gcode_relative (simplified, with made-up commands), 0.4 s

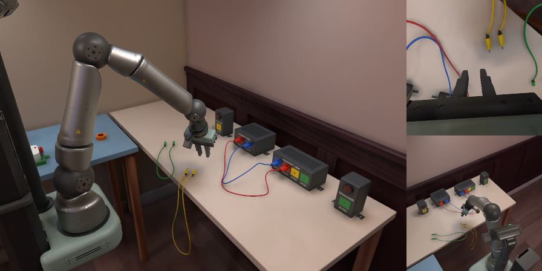R 508 -21 96, 29 19 -94, -56 83 -1, 22. Camera -64 -844 698, 50 73 -46, 82 -57 -1

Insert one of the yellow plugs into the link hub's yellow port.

G91 G1 X-28.6 Y18.4 Z-36.6 A0.3 B0.4 C7.3 S21.9
